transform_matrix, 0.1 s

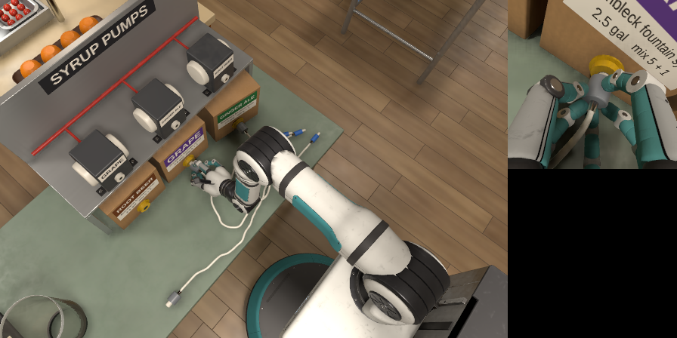R 674 -46 42, 85 -2 -52, -19 -94 -27, 22, tips 0 -21 146, 29 -9 146, 9 19 146, -9 11 143, -13 -4 143. Base. Camera 245 256 1321, 21 -31 -93, -77 -64 4
matrix: 0.487 -0.191 0.852 0.674 -0.327 -0.945 -0.025 -0.046 0.810 -0.267 -0.523 0.042; gripper: 0.022; thumb: 0.000 -0.021 0.146; index: 0.029 -0.009 0.146; middle: 0.009 0.019 0.146; ring: -0.009 0.011 0.143; little: -0.013 -0.004 0.143
base: 0.000 0.000 0.000

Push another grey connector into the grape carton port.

matrix: 0.486 -0.191 0.853 0.676 -0.327 -0.945 -0.025 -0.046 0.810 -0.267 -0.522 0.043; gripper: 0.006; thumb: 0.000 -0.013 0.142; index: 0.017 -0.006 0.142; middle: 0.007 0.008 0.141; ring: -0.006 0.008 0.142; little: -0.010 -0.004 0.142
